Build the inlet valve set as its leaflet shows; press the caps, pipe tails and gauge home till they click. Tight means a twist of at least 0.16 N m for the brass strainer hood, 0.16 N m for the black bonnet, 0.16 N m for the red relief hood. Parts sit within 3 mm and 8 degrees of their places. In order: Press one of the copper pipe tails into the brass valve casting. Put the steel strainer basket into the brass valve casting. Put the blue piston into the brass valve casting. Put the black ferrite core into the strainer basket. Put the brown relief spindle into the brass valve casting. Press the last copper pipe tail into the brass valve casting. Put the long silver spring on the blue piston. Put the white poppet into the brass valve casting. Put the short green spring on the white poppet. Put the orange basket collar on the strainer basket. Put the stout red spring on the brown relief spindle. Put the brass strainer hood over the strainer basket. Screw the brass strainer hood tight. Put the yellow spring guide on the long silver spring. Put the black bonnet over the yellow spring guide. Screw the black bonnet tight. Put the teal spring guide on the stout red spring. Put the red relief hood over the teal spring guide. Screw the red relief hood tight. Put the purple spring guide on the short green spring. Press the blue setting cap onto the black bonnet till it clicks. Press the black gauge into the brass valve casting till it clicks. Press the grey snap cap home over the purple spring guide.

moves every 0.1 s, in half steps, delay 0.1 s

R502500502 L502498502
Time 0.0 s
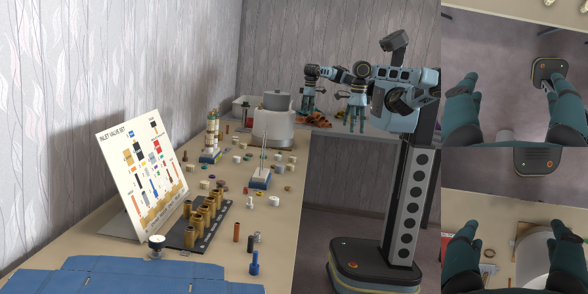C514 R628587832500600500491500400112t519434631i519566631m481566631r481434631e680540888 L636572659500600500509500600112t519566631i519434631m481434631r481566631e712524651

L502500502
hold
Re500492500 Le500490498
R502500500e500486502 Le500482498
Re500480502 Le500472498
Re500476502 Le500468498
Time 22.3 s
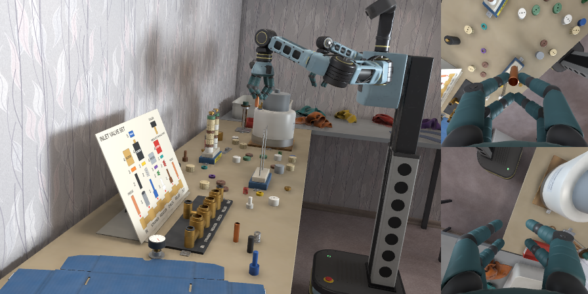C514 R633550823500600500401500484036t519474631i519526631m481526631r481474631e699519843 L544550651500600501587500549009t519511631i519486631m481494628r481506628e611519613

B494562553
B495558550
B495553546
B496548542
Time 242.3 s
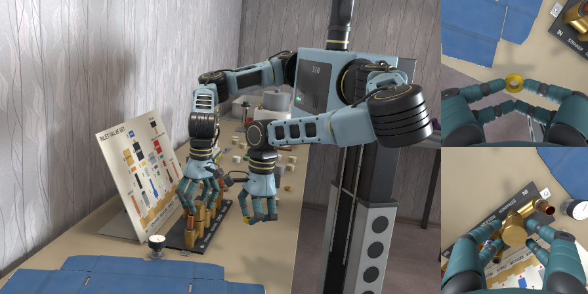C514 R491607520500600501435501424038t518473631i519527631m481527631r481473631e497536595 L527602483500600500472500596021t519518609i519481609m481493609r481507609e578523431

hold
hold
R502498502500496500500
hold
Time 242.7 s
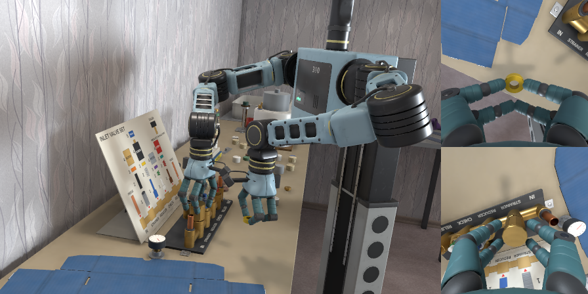C514 R491607520500600501446501416038t518473631i519527631m481527631r481473631e497535595 L527602483500600500472500596021t519518609i519481609m481493609r481507609e578523431

hold
R500500502500502500500t500503500i500497500m500496500r500503500
R500500500500504500500m500498500
Rt500512497i500482495m500481495r500518495
R502498502498512500500t500504500i500496500m500496500r500504500
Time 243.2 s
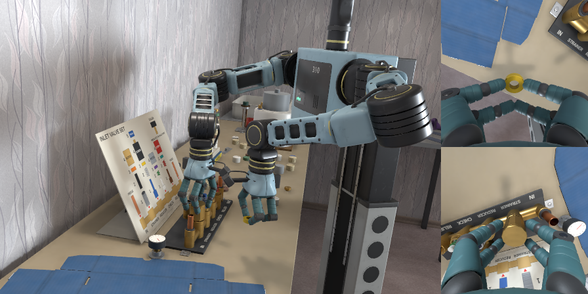C514 R491607520500600501445501416029t518477630i519523631m481523631r481477630e497536594 L527602483500600500472500596021t519518609i519481609m481493609r481507609e578523431

R502498502498550500500t500504501i500496501m500496501r500504501e502510504
R502498502498592500500t500506498i500490497m500491497r500510497
R502500502498626500500t500524489i500465481m500465481r500535481
R500500502498642502500t500535477i500451459m500451459r500549459
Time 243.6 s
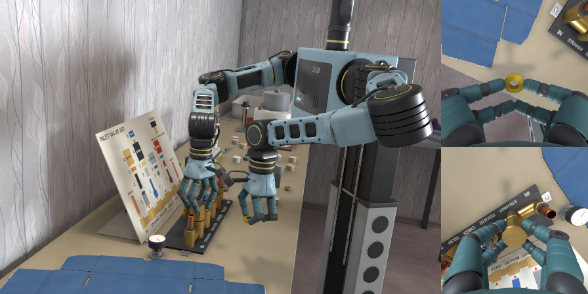C514 R491608520501600500418501442018t519482630i519517630m481517630r481483630e498537595 L527602483500600500472500596021t519518609i519481609m481493609r481507609e578523431

R500498502500648502500r500547460
R502498502500652500500t499531481i500456464m500457464r500545463
R502496502500652500500t499529483i500457465m500458466r500543465e508522502
R502496502498652500500t498528484i500458467m500459468r500543467
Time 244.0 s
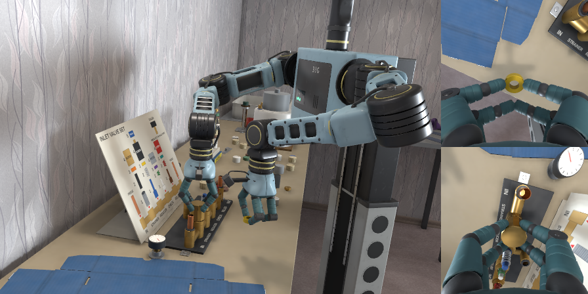C514 R491608520500600500402500519015t520484628i519515629m481514629r481484629e498540595 L527602483500600500472500596021t519518609i519481609m481493609r481507609e578523431

R500496500498652500500r500542467
R500496500498652500500
R500496500500654500500t499527484i500459468m500460469r500542468
R500498500500654500500
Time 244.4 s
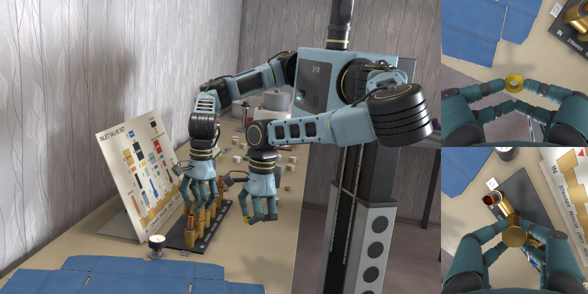C514 R491608520500600500447500585015t520484629i519515629m481514629r481484629e499543596 L527602483500600500472500596021t519518609i519481609m481493609r481507609e578523431

R500498500500652500500
R498496500498652500500
R498496500498652500500
R498496500500652500500
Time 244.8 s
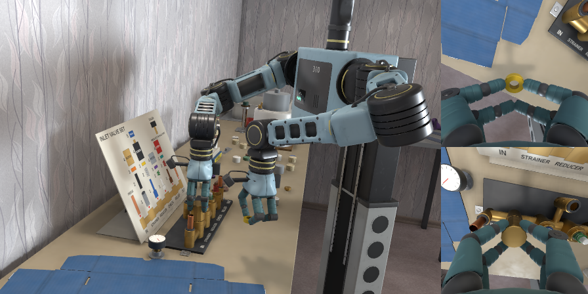C514 R491608520501600500526500597015t520484628i519515629m481514629r481484629e501546596 L527602483500600500472500596021t519518609i519481609m481493609r481507609e578523431

R498496502500652500500e514528498
R498496502500652500500
R498498502500654502500t498526486m501460470
R498496502500654502500
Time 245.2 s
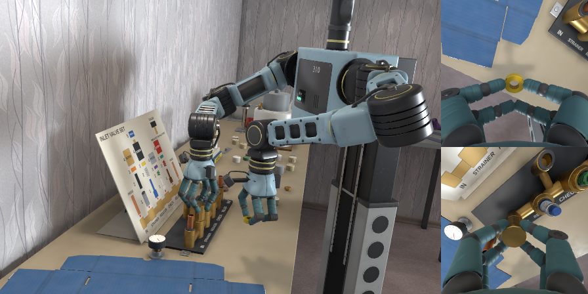C514 R491608520501600500588500547015t520484628i519516629m481514629r481484629e503551596 L527602483500600500472500596021t519518609i519481609m481493609r481507609e578523431

R498496502500652500500
R498496502500652500500
R498496502500652500500
R498498504500654500500
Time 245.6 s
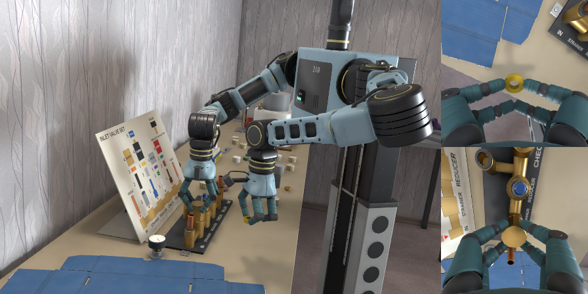C514 R491608520500600500595499468016t519484629i519515629m481515630r481485629e506554596 L527602483500600500472500596021t519518609i519481609m481493609r481507609e577523431

R498498504500654500500i501459468m501460470r501541468
R502498502500474500500t499528485i501459469m501460470r501539470
Ri501457468m501465475r501536472
Ri501457467m501467477r501534473
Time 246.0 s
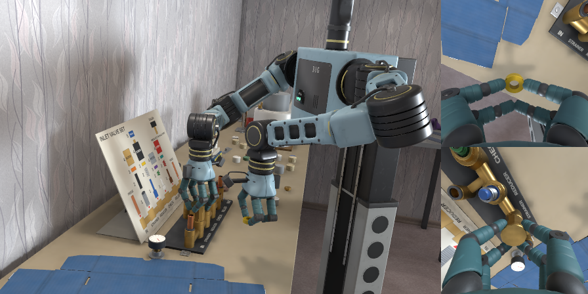C514 R491608519500600500583500445019t521482629i519518630m481509628r481489629e506555595 L526602482500600500472500596021t519518609i519481609m481493609r481507609e577523431

R504498508i501456467m501469478r501534473
Ri501456467m501469478r501534473
R502498508500496500500t497527486i501458469m501470480r501533475
R502498508500510500500i501458470m501471481r501532475
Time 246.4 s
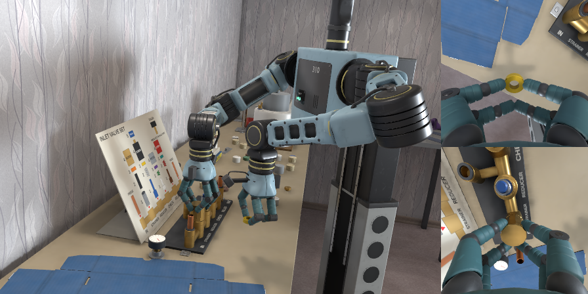C514 R491608519501600500591499459019t521482629i519518630m481510628r481489629e506554595 L526602483500600500472500596021t519518609i519481609m481493609r481507609e577523431

R502498508498524500500t497526486i501459470m502472481r501532476
R502498508498534500500i501459471m502472482r502531477
R504498508500536500500i502459471m502472482r502531477
R504498508500526500500t497527486i502458470m502471481r502532476
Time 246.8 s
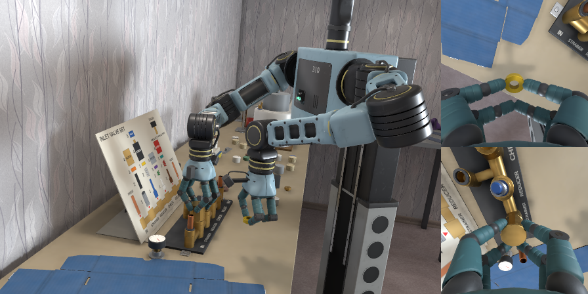C514 R491608519501600500584499446020t521482629i519518630m481510628r481490628e506555595 L526602483500600500472500596021t519518609i519481609m481493609r481507609e577523431

Ri502458469m502471481r502532476
Ri502458469m502471481r502532476
Ri502458469m502471481r502532476
Ri502458469m502472482r502532476
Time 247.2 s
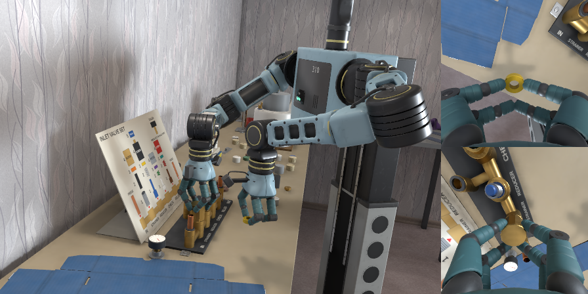C514 R491608519501600500581499441020t521482629i519518630m481510628r481490628e506556595 L526602483500600500472500596021t519518609i519481609m481493609r481507609e578523431

Ri502458469m502472482r502532476
R502498504i502458469m502472482r502532476
Ri502458469m503472482r502532476
Ri502458469m503472482r502532476
Ri502458469m503472483r502532476
R502498502i502458469m503472483r503532476
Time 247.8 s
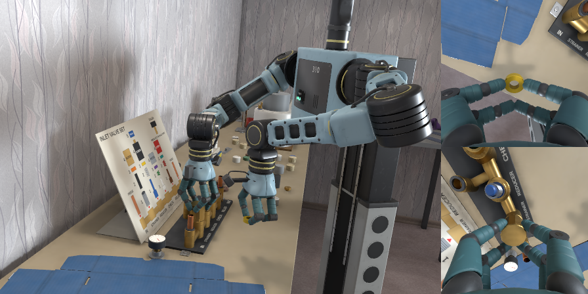C514 R491608519501600500581499441020t521482629i519518630m481510628r481490628e506555595 L527602483500600500472500596021t519518609i519481609m481493609r481507609e578523431

Ri502458469m503472483r503532477
Ri502458468m503472482r503531476
Ri503458468m503472483r503532476
Rt497524488i502462475m502476486r502528481
R502498506t499510496i501482492m501489495r501513493
R504498508t500499500i500501500m500501500r500499500
Rt500497500i500503500m500503500r500497500
R504496508t500496500i500504500m500504500r500496500
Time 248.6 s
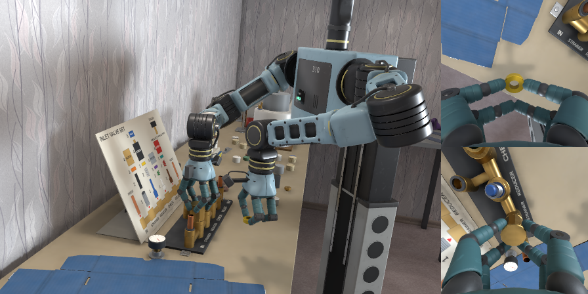C514 R491608519501600500581499441024t521479629i519520630m481512629r481487629e506555595 L526602483500600500472500596021t519518609i519481609m481493609r481507609e578523431

R504488508t499493501i500507500m500513501r500487501
R504474508t498491502i500508501m500516502r500484502
R504464508t498493502i500505501m500515502r500483502
R502460504t498499501m500507501r500492501
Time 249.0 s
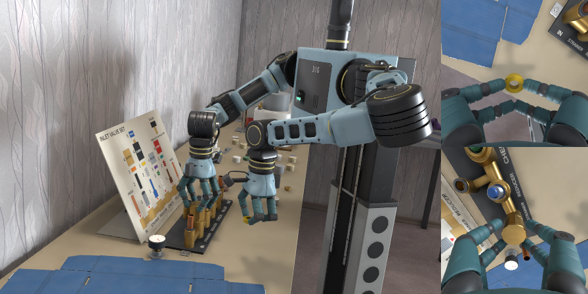C514 R491605520501600499581499441040t520471631i519527631m481526630r481474631e506555596 L527602483499600500472500596021t519518609i519481609m481493609r481507609e577523431

R502470502t499502500r500498500
Rm500499500r500502500
hold
hold
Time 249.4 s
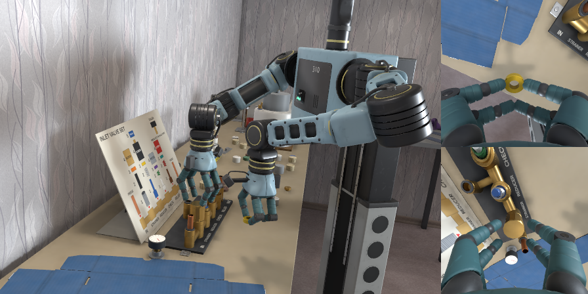C514 R491602520501600500581499441039t519472631i519528631m481528631r481472631e505554595 L527602483500600500472500596021t519518609i519481609m481493609r481507609e578523431

hold
R500498502
R500498502
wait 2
R512482522 L496498516
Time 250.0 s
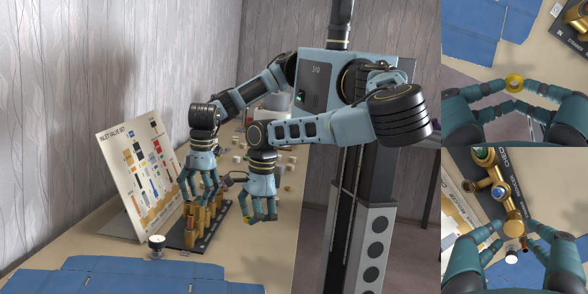C514 R491601520501600500581499441039t519472631i519528631m481527631r481472631e505553595 L527602483500600500472500596021t519518609i519481609m481493609r481507609e578523431

R524466546 L490498528
R540460584500498502500e482498582 L484496540
R551466618500494500500e475484618 L480496548
R561478646e481478646 L474496560
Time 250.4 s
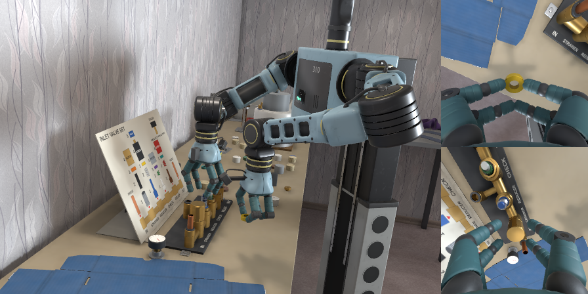C514 R495596530499600499581500442039t519472631i519528631m481527631r481472631e503553606 L524602487500600500472500596021t519518609i519481609m481493609r481507609e572524433

R563488662502492498500e497480658 L470496570
R559498670502492498500e517482664 L466496576
R551504674502492498500 L464494580
R539508676502492498500 L464494582
